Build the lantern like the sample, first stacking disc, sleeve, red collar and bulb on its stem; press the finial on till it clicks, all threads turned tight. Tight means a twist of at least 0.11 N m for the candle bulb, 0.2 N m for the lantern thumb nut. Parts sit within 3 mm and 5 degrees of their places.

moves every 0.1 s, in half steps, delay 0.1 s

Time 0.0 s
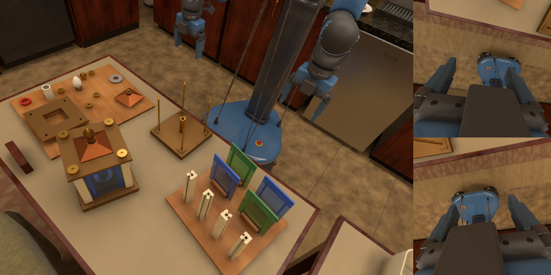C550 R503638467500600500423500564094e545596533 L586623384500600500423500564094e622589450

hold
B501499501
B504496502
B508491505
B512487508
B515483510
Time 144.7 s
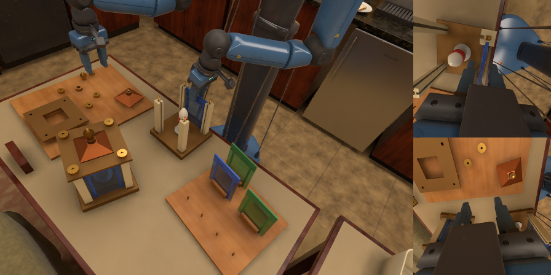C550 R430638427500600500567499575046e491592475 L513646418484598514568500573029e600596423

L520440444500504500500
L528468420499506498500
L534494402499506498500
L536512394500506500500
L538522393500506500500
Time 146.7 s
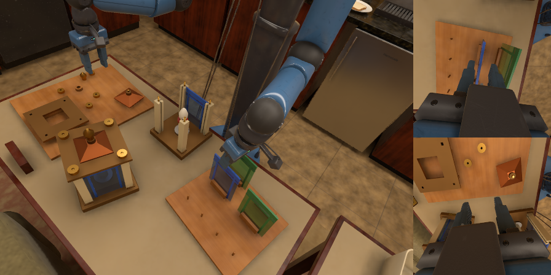C550 R430638427500600500567499575046e491592475 L536648350487598516577500563029e586595408

L501548502
L501556502
L501560502
L500558500
L500548500
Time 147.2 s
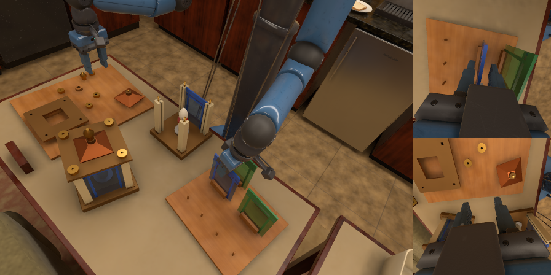C550 R430638426500600500567499575046e491592475 L536662350487598516577500563029e585595408

L500534500
L500518500
L501506502
hold
L501498502500500500472
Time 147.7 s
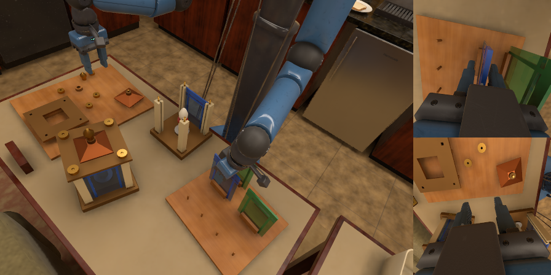C550 R430638426500600500567499575046e491592475 L536669350487598516577500563029e585595407

hold
L500500500
hold
hold
hold
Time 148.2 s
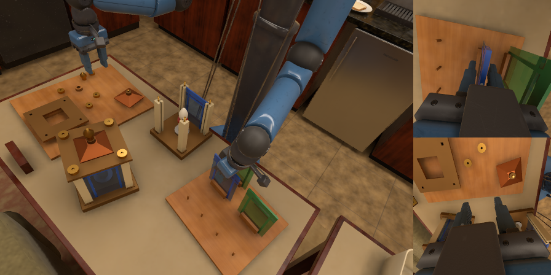C550 R430638426500600500567499575046e491592475 L536669350487598516577500563010e585595407

hold
hold
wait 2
L500478500
L500454500
L498434504
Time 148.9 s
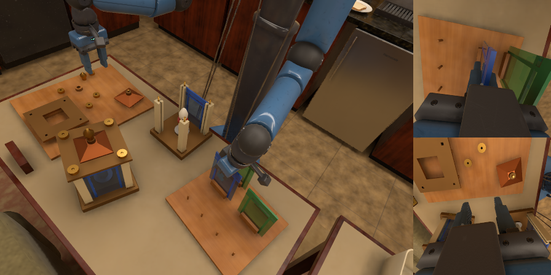C550 R430638426500600500567499575046e491592475 L536664350487598516577500563008e586595408

L491420508499500503500
L478414518498500508500
L465418531497498511500
L446426547498496515500
L430432559496496521500
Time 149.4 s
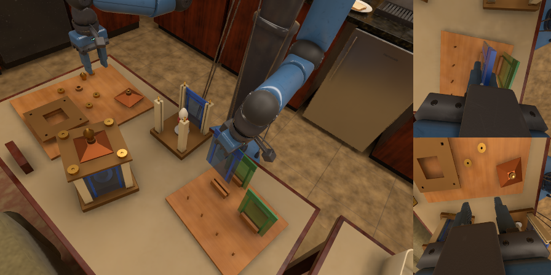C550 R430638426500600500567499575046e491592475 L528642357479597513576508565008e588596413

L422438564493496523500
L418444566494496525500
L416446570494496525500
L418446569492494526500
L418446569491494524500
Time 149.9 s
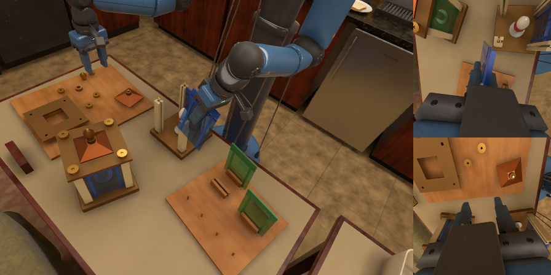C550 R430638426500600500567499575046e491592475 L506627375458590505569529566008e591596420

L422448571496494516500
L440464574510494485500
L459482572520492455500
L476508557521492450500
L488530538517494459500
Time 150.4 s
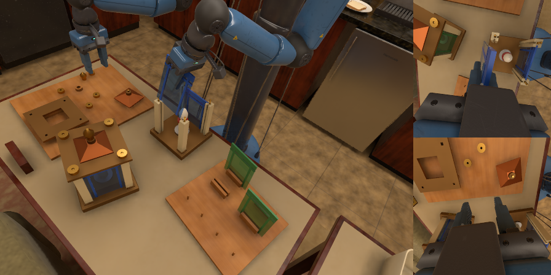C550 R430638427500600500567499575046e491592475 L492620394475596510568510573008e576594415

L497540518510498478500
L501536506503500493500
L505522501
hold
hold
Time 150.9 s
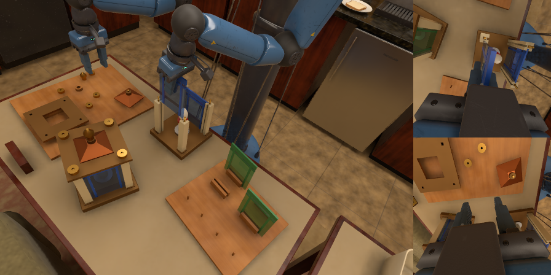C550 R430638426500600500567500575046e491592475 L492627396484598514568500574008e573594414

hold
hold
hold
L500500500
L500504500499500498500
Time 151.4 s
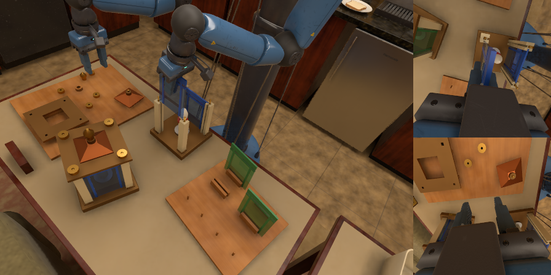C550 R430638426500600500567499575046e491592475 L492628396484598514568500574008e573594414

L500508500
L500510500
L501510502
L500508500
L500504500
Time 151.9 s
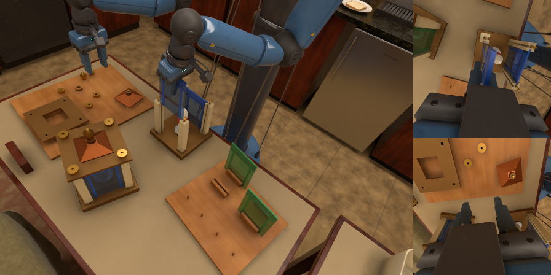C550 R430638426500600500567499575046e491592475 L492630396485598514568500574008e573594414

hold
hold
L500516500
L500536500
L500554500
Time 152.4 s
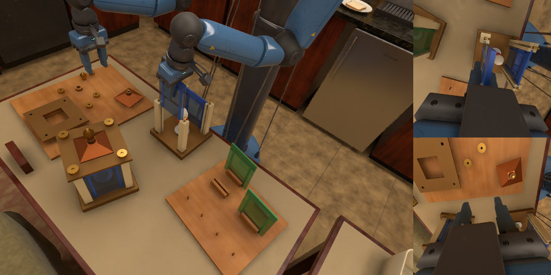C550 R430638426500600500567499575046e491592475 L492634396485598514568500574008e574594415

L500566500
L503572501
L503570501
L500570500
L500568500
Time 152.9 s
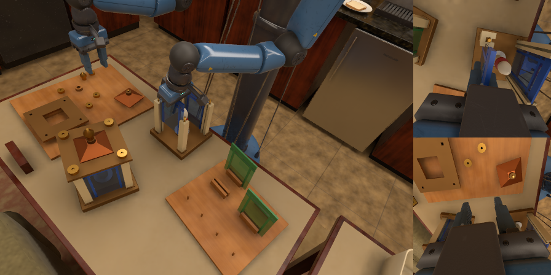C550 R430638426500600500567499575046e491592475 L492654396485598514568500574008e576594415

L500560500
L502548499
L500534500
L501522502
L501510502
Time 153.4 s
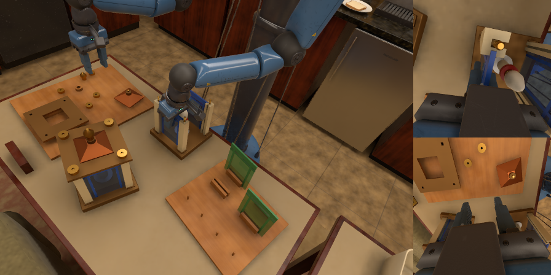C550 R430638426500600500567499575046e491592475 L492666396485598514568500574008e574594415

hold
hold
L500500500500500500521
hold
hold
hold
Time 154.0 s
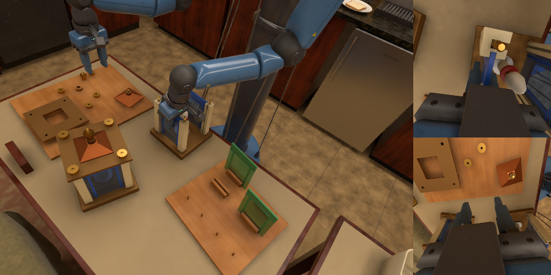C550 R430638426500600500567499575046e491592475 L492667396485598514568500574024e574594415

hold
hold
L500496500
L500480500
L502460499
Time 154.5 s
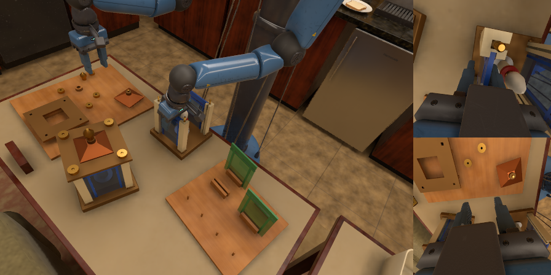C550 R430638426500600500567499575046e491592475 L492665396485598514568500574029e575594415

L502438499
L502422499
L504416495
L512420488502502499500
L530436465
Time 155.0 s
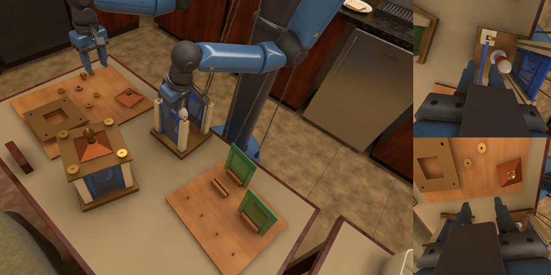C550 R430638427500600500567499575046e491592475 L493645395485598514568500573029e576594415

L550456444500504500500
L564482428500504500500
L573502420500504500500
L576510417500504500500
L576512417499506498500
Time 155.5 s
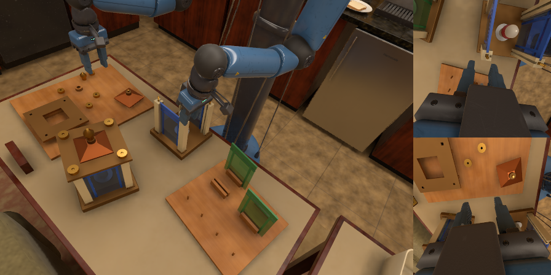C550 R430638426500600500567499575046e491592475 L510640376485598515570500571029e583595414

L574512418
L574512418499504498500
L576512417500504500500
L576512417500504500500
L576512417499506498500
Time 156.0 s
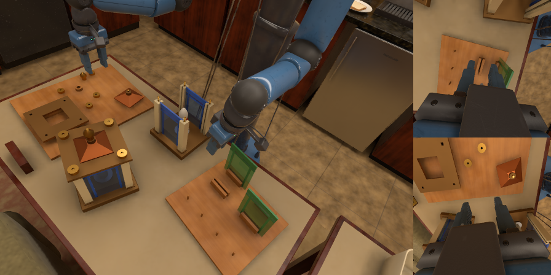C550 R430638427500600500567499575046e491592475 L531643353485598516573500568029e585595409

L576510417
L576510417499504498500
L574512418499504498500
L570512422499504498500
L562510429497504499500
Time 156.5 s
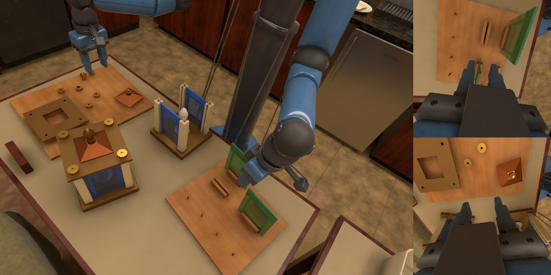C550 R430638426500600500567499575046e491592475 L551646331487598517576499565029e585592397

L547506446
L531502467500502500500
L514500484
hold
L500500500
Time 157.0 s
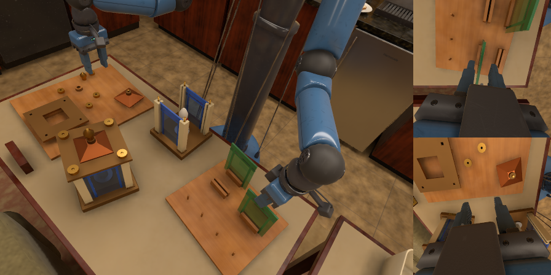C550 R430638426500600500567499575046e491592475 L558647323487598517577500564029e586590390

hold
L500502500
L500518500
L501534502
L501548502
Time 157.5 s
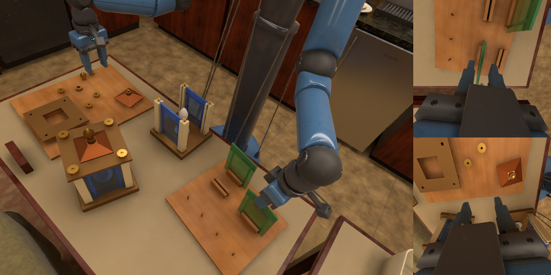C550 R430638426500600500567499575046e491592475 L558651323487598517577500564029e586590390

L501556502
L500560500
L502558499
L503548501
L501536502
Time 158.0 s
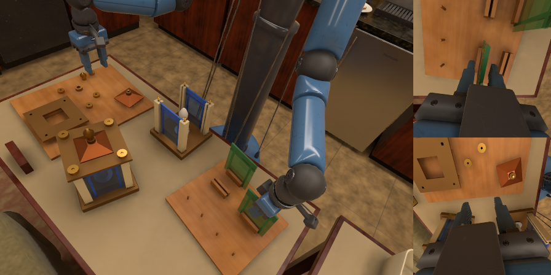C550 R430638426500600500567499575046e491592475 L559666323487598517577500564029e586589388

L500518500497502499500
L500504500
L500498500500500500500
L498498501500500500472
L500500500
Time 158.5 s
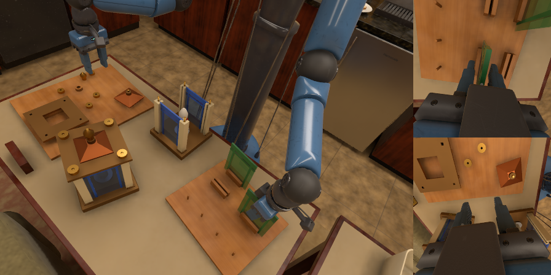C550 R430638427500600500567499575046e491592475 L558669323487598516578500563029e585589388

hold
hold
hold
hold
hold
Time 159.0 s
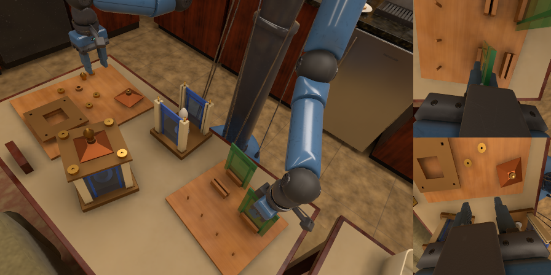C550 R430638426500600500567499575046e491592475 L559669323487598516578500563008e585589388

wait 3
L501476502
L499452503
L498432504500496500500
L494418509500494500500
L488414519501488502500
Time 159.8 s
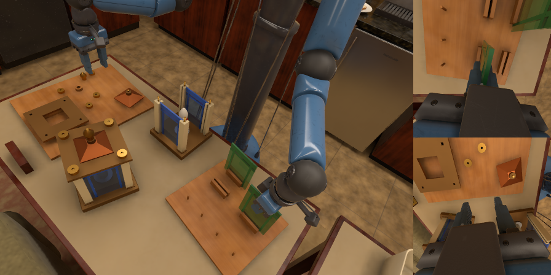C550 R430638426500600500567499575046e491592475 L558657323487598515577500564009e586591392

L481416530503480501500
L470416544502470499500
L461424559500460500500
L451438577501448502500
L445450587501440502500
